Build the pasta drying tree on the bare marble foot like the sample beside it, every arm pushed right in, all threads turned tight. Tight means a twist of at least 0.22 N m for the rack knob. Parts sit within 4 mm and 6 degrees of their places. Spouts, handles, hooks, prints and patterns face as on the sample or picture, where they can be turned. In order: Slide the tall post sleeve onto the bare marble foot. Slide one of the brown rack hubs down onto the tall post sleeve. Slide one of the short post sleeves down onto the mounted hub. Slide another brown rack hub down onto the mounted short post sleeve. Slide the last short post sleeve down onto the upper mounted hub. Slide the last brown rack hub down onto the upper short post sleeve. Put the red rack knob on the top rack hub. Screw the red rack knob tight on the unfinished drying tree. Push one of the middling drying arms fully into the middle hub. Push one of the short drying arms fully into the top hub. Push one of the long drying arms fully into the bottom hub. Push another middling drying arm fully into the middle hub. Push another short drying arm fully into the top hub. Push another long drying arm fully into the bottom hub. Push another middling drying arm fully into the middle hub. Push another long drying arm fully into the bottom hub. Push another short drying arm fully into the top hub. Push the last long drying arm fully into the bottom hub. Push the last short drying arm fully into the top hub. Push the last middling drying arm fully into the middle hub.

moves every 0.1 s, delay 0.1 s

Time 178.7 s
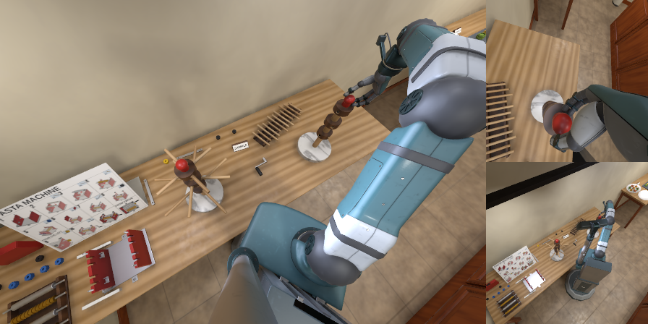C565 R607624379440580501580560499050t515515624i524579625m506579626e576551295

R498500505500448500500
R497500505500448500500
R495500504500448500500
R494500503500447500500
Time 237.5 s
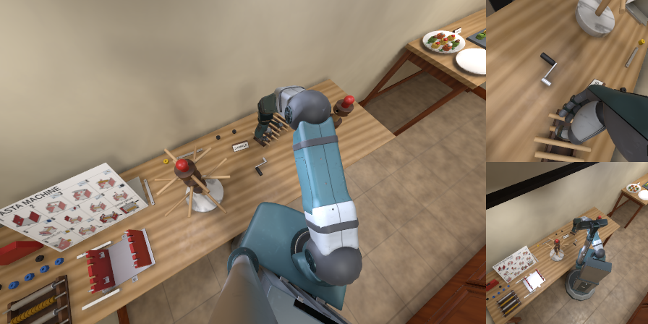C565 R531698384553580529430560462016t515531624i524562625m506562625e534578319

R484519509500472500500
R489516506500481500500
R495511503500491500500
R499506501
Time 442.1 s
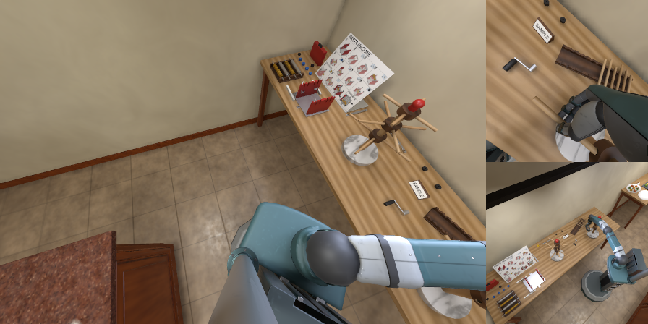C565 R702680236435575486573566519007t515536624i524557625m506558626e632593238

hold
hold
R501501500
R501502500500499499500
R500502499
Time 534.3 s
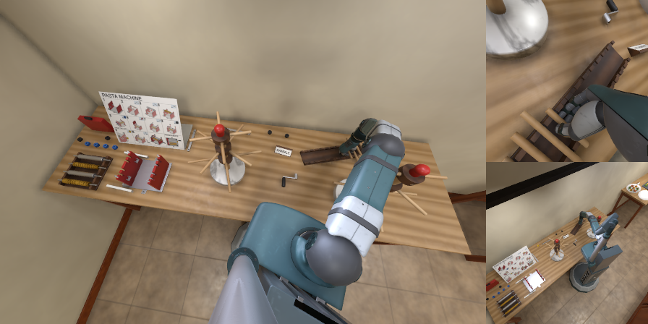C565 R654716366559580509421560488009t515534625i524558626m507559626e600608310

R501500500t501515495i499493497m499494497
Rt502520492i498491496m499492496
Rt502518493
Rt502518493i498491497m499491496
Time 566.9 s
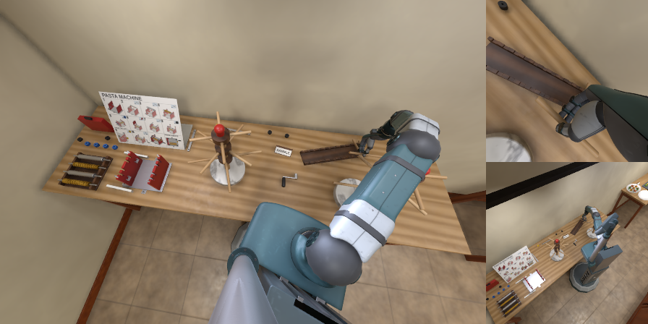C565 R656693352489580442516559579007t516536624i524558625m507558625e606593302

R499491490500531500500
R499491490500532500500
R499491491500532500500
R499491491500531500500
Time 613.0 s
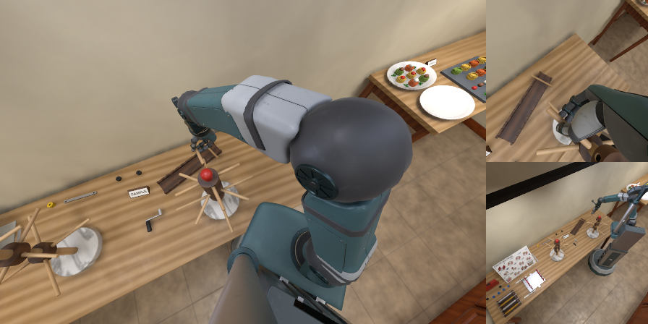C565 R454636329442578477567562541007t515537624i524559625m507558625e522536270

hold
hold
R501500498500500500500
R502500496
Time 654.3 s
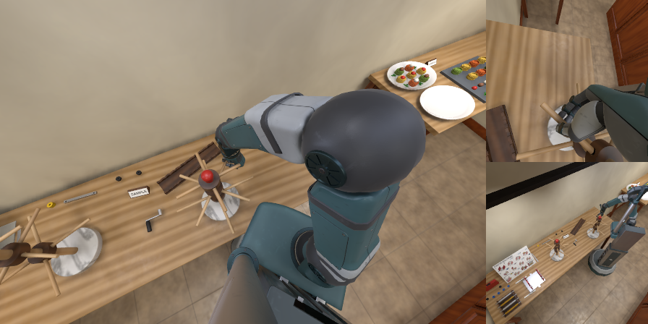C565 R481660326443580520575560473007t516536624i524558625m507557625e525536272

R499499498
R500499498
R500499498
hold
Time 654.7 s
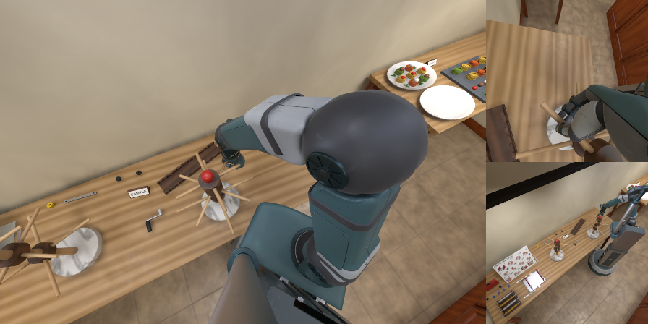C565 R480659325443580520575560473007t516536624i524558625m507557625e525536271

hold
hold
R497500500500496500500t501522491i497489496m499489495
R496500500501495500500t501523491
R502500496500504500500
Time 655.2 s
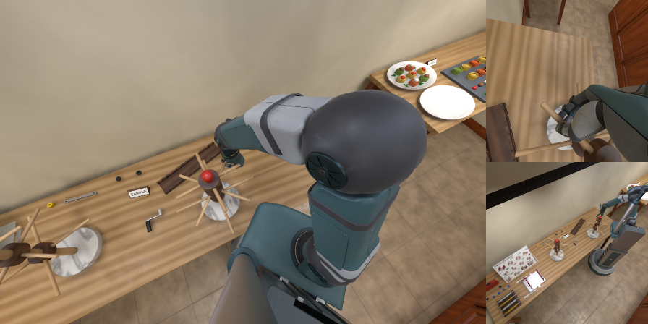C565 R479659325442580518576560476007t516536624i523558625m507557625e525536272

R508501493500512500500
R500500497500500500500
R490498503500486500500
R497500499500498500500
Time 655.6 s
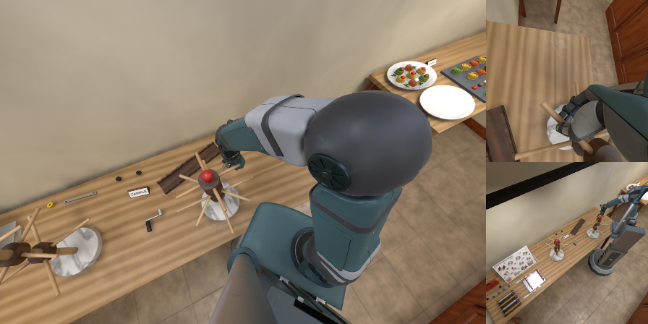C565 R480659325443580520575560474006t516537624i523558625m507557625e525535271

R508502493500513500500
R502499496500502500500
R491497503500487500500
R497500500500498500500
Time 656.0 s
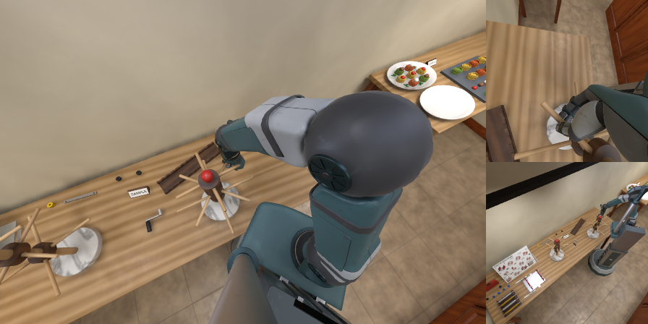C565 R480659325443580520575561474006t516537624i523558625m507557625e525535271

R507503494500513500500
R502499496500502500500
R492496502500487500500
R497500500500497500500
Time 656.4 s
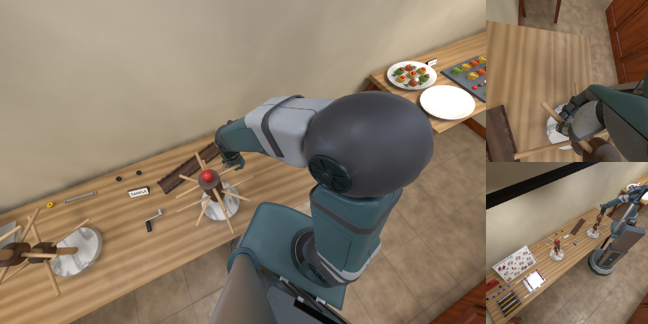C565 R479659324443580520575561474006t516537624i523558625m507557626e524535271

R506503494500512500500
R502500497500503500500
R493496502500488500500
R497499499500497500500
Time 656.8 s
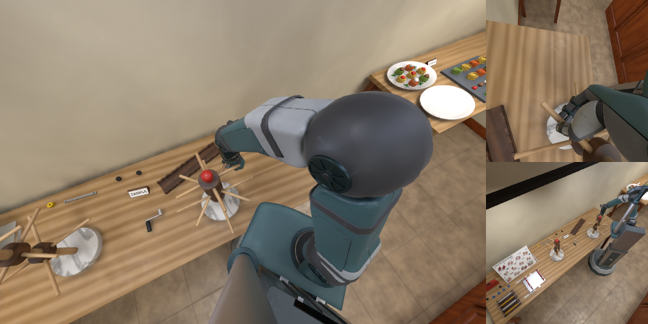C565 R479659324443580520575561474006t516537624i523558625m507557626e524535271

R506504494500512500500
R502500497500502500500
R493495502500488500500t500522491
R497499500500498500500
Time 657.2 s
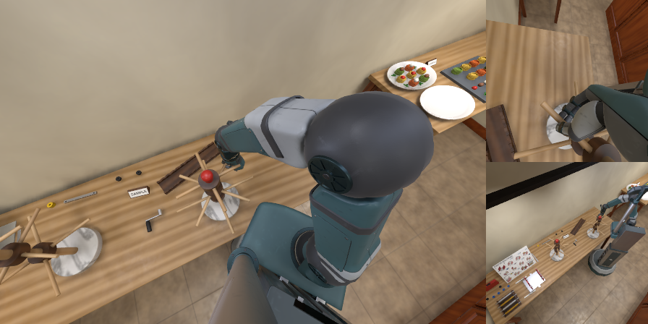C565 R479659324443579520575561474006t516537624i523558625m507557626e525535271

R506504494500512500500
R502500497500502500500
R493494502500488500500
R497499499500497500500
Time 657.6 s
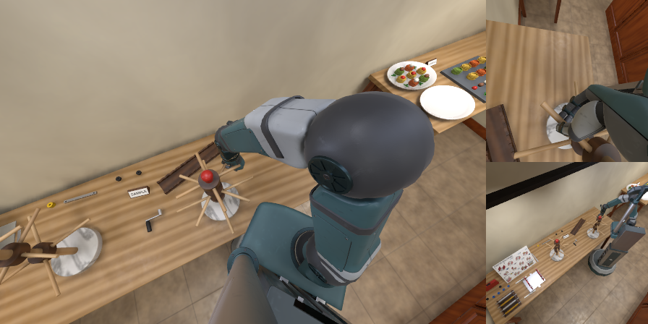C565 R479659324443579520575561474006t516537624i523558625m507557626e525535271

R506506494500511500500
R502501497500502500500
R493494502500489500500
R498498499500498500500
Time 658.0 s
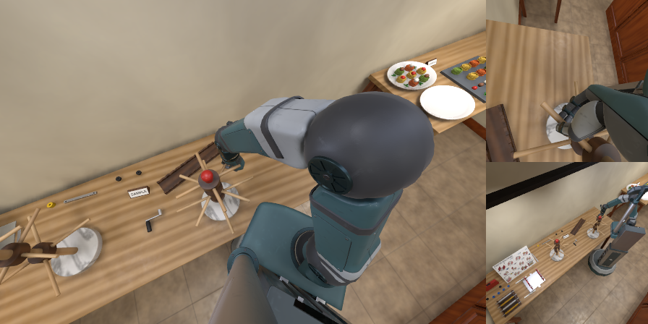C565 R479659324443579520575561474006t516537624i523558625m507557626e525535270

R505505495500511500500
R501501497500502500500
R494494502500489500500
R498498499500497500500
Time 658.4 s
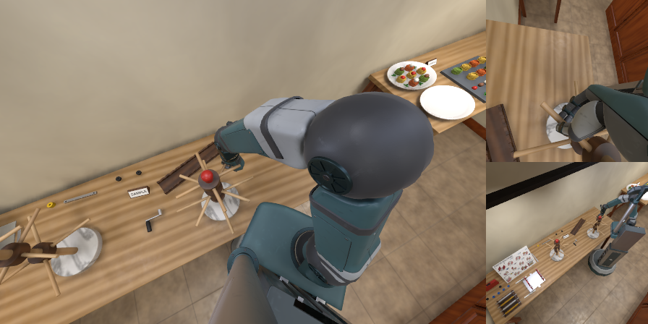C565 R479659323443579520575561474006t516537624i523558625m507557626e525535270

R505505495500510500500
R501501497500502500500
R494495501500490500500
R498499499500498500500t499522491m499488494
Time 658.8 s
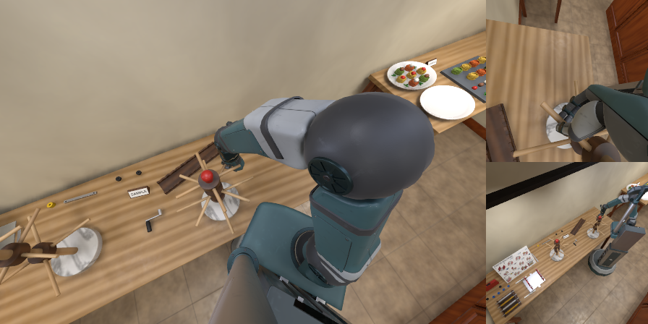C565 R479659323443579520575561474006t516537624i523558625m507557626e525535270

R505504495500510500500
R501500497500502500500
R494495501500490500500
R498499499500498500500
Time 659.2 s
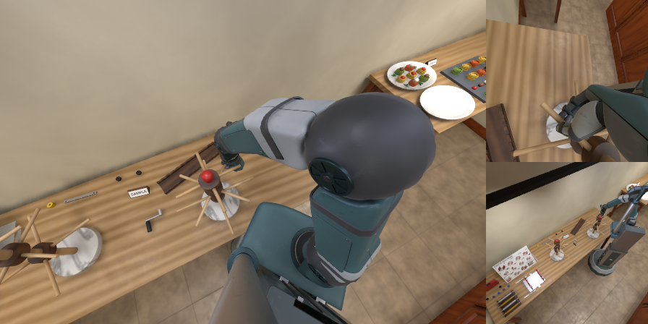C565 R479659323443579520575561474006t516537624i523558625m508557625e525535270

R505504495500509500500
R501500497500502500500
R495495501500491500500
R498499499500497500500
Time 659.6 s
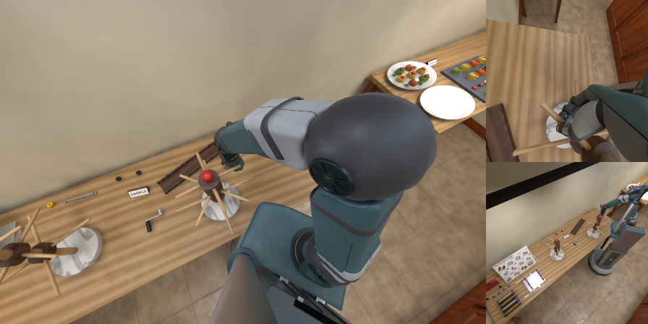C565 R479659323443579521575561474006t516537624i523558625m508557625e525535270

R504504496500508500500
R503502496500505500500
R499499499500498500500
R498498500500496500500
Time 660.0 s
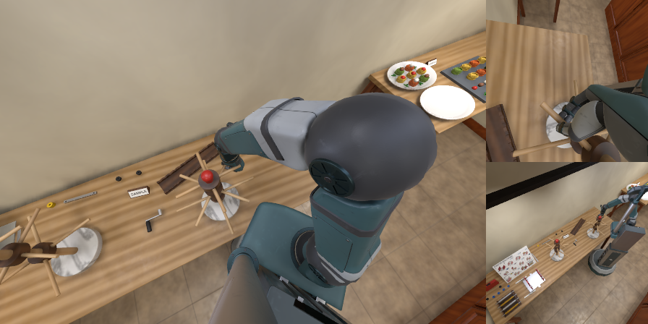C565 R480660322443579522574561472006t516537624i523558625m508557625e525535270

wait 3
R500500500t498519493i499490496m498490495
Rt498513496i499493498m499493497
Rt499505499i500498499m500497499
R500500500t500499500i499501500m501501500
Rt500497500i500503500m500503500
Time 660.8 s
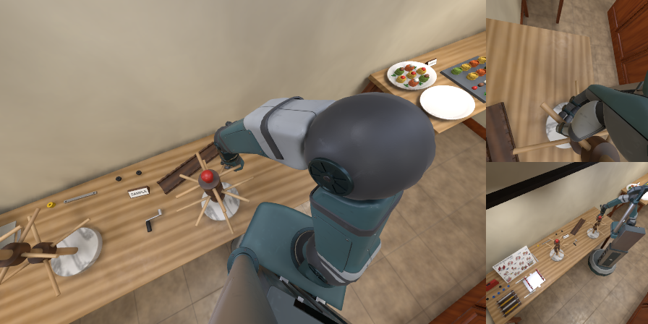C565 R479659323443579521575561474009t515535625i523558625m508558626e525535270

Ri500503500m500503500
hold
Ri499500500m500502500
Ri500500501
R501499502t500499500i501500500m499501500
R504499511499502500500
R507500519499503499500
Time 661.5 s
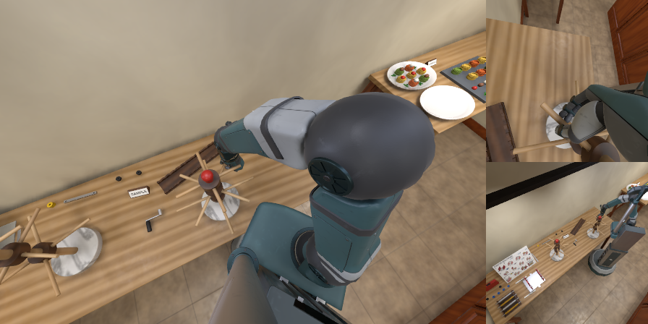C565 R479659323443579521575561474014t515533624i523561626m507562626e525535270

R505501514i500501500
hold
hold
R500499499t500505500i500496500m500494499
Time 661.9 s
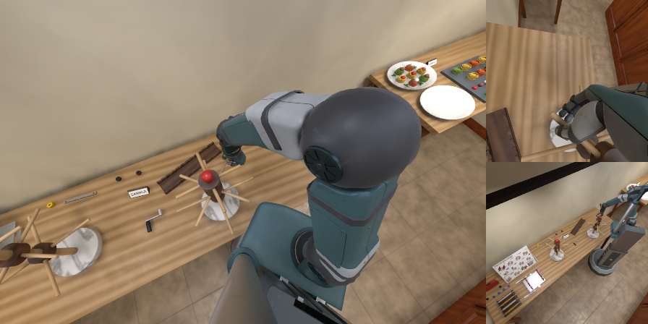C565 R481660328444580521575560471015t515532624i524562625m507562626e525536273

hold
Rt500505500i500495500m500494500
R500500500t501500500i500495500m499500500
Rt501505499i499499500m500498499
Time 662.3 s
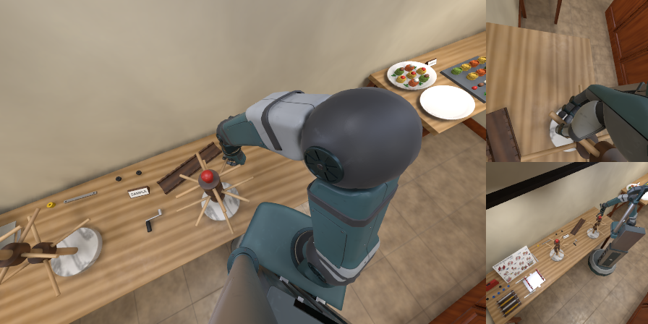C565 R481659328444580521575560471009t515534625i524558626m507558626e525536273

Rt501510497i499497499m500496498
Rt501516495i499496498m500493497
Ri499495498
Ri499493497m499492496
Rm499492497
hold
Ri499494498
hold
Rt502517494i498493498m499492496
R498498500500498500500t503525490i497489496m499488494
R496497500500496500500
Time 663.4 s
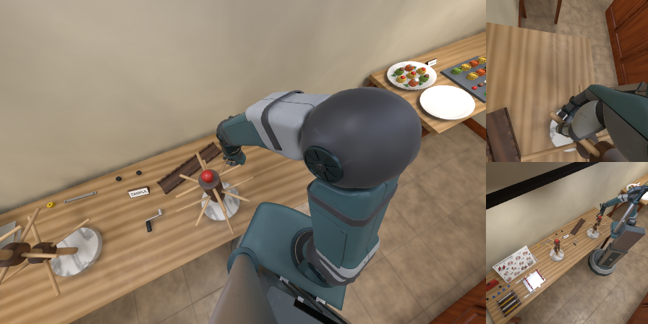C565 R481659328444580521575560472007t515536624i524558625m506557626e525536273

R502501496500503500500i498488495m499487493
R507505492500509500500
R501500496500501500500
R492494501500491500500
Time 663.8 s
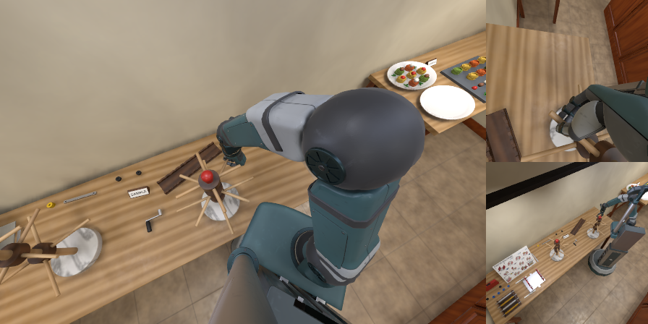C565 R482660327445580524573560469006t516536624i524557625m506557625e525536272

R497499498500498500500
R506506494500508500500
R502501496500502500500t501525490
R493495501500493500500
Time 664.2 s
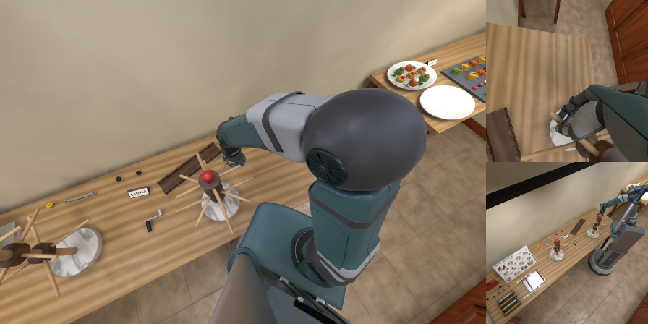C565 R482660327444580523574560469006t516536625i524557625m505557625e525536272

R497499498500498500500
R505505494500507500500
R502501496500502500500
R494495500500493500500
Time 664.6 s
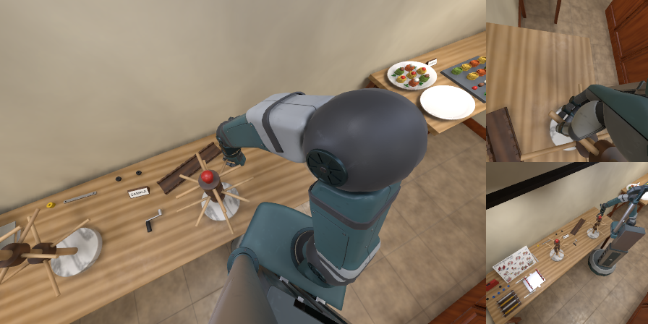C565 R482660327444579524573561470006t516536625i524557625m505557625e525536272

R498499498499498499500
R505506494499507499500
R501502496500502500500
R494495500500493500500
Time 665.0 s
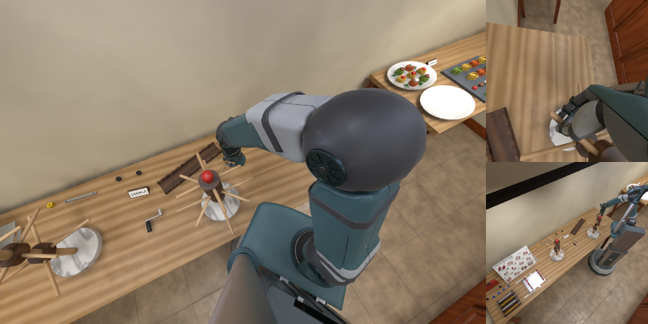C565 R482660327444580523574560469006t515536625i524557625m505557625e525536272

R498499498500498500500
R505505494500507500500
R501501496500502500500t500525490m500487494
R494495500500493500500
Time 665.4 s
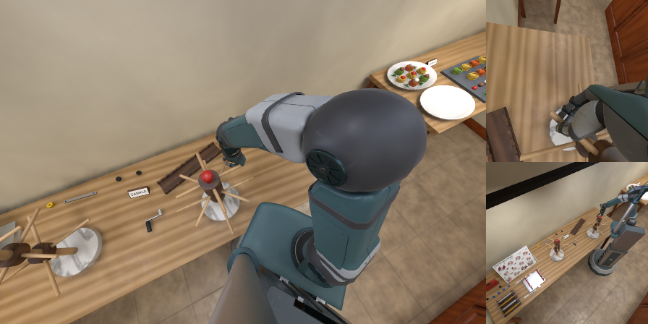C565 R482660327444580523574561470006t516536625i524557625m505557625e525536272

R498499498500498500500
R505505494500507500500
R501501496500502500500
R495496500499493499500
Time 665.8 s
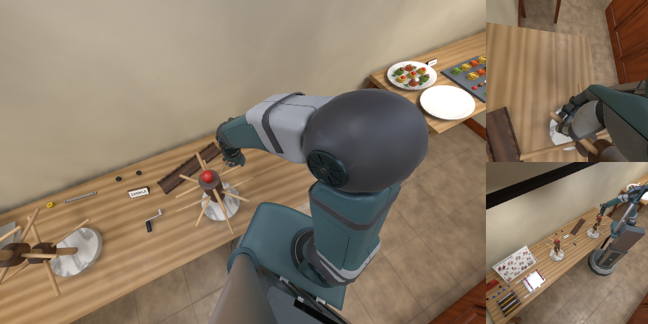C565 R481660327444579524573561470006t516536625i524557625m507557625e525536272

R498499498499498499500
R504505495500507500500
R501501496500502500500
R495496500500493500500
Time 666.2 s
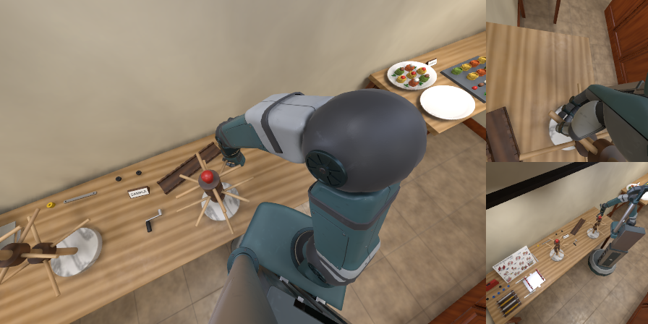C565 R481660326444580523574560469006t516536625i524557625m507557626e525536272

R499499498500498500500
R505505494500507500500
R501501496500502500500t499524490
R495496500500493500500
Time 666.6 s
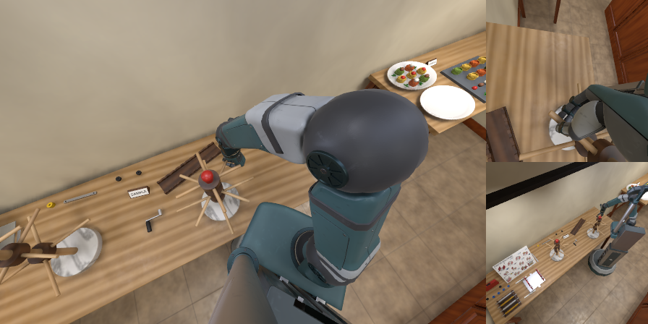C565 R481660326444580523574561470006t516536625i524557625m507557626e525536271

R498499498500498500500
R504504495500507500500
R501501497500502500500
R495496500500494500500
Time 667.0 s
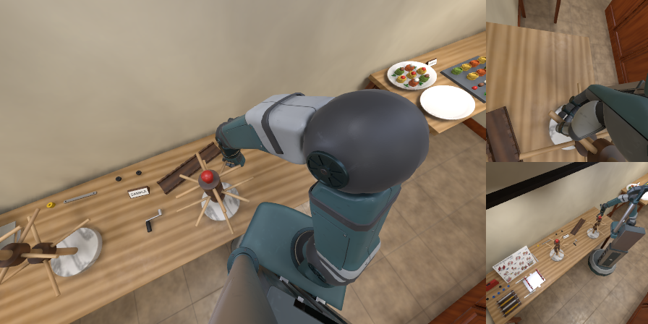C565 R481660326444579524573561470006t516536625i524557625m507557626e525536271

R499500498500498500500
R504505495499506500500
R501501496499501499500
R496496499500494500500
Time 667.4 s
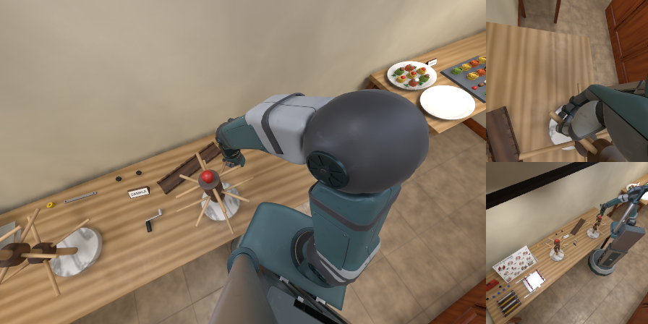C565 R481660326444580523574561470006t515536625i524557625m507557626e525536271

R499499498500499500500
R504504495500506500500
R501501496500501500500
R495496499500494500500t498524490
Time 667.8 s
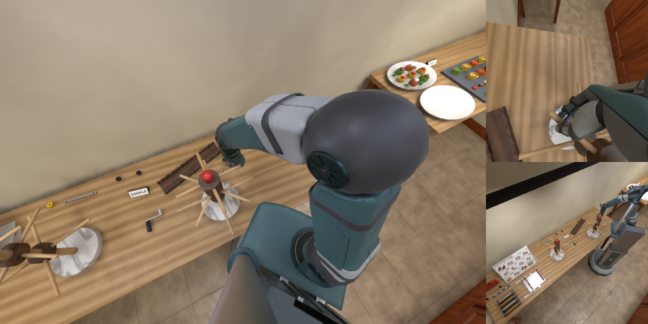C565 R481660326444580523574561470006t516536625i524557625m507557626e525536271

R498499498500498500500
R504504495500506500500
R503503495500504500500
R499499498500498500500
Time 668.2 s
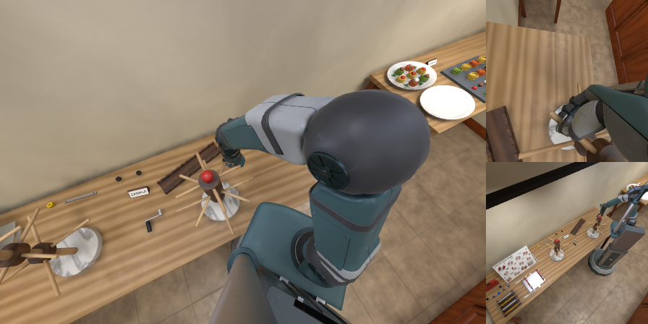C565 R481659326444579523574561470006t515536625i524557625m507557626e525535271

hold
hold
hold
R498499498499498499500
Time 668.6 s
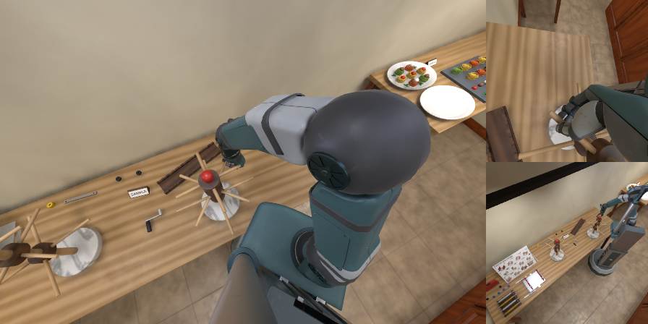C565 R481659326443579522574561471006t515536625i524557625m507557626e525535271

R497498498499497499500
R500501496500501500500
R504503494500506500500
R500500496500500500500
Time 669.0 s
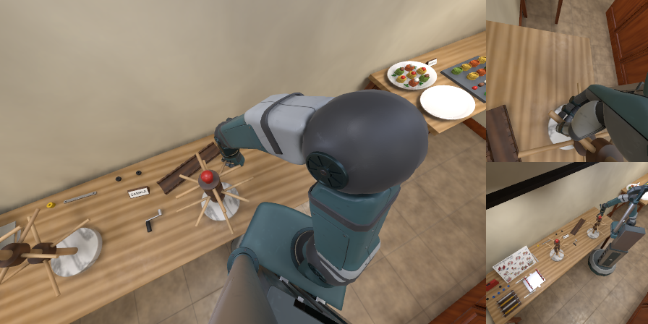C565 R480659326444580522575560472006t515536625i524557625m507557626e525536271

R495496499500494500500
R498499497500499500500
R504504494500505500500
R501501496500501500500
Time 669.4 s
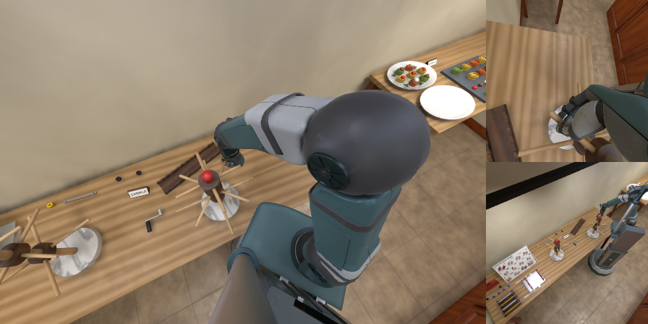C565 R480659326443580522575561472006t515536625i524557625m507557626e525535271

R495496499500494500500
R498499497500499500500
R503504494500506500500
R501501496500501500500t497524490i498489496
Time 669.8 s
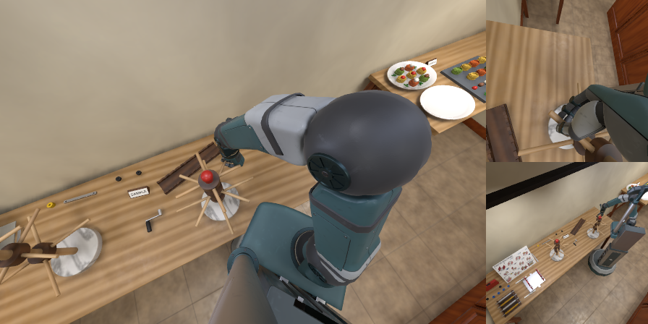C565 R480659325443579522574561472006t515536625i524557625m507557626e525535271

R496497499500494499500
R498499497500499499500
R503504495500505500500
R501501496500501500500
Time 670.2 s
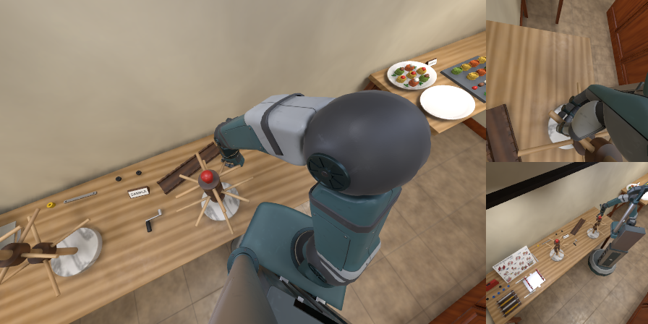C565 R480659325443580522574561472006t515536625i525557625m507557626e525535271

R496496499500494500500
R498499497500498500500
R503504494500505500500
R501501496500501500500
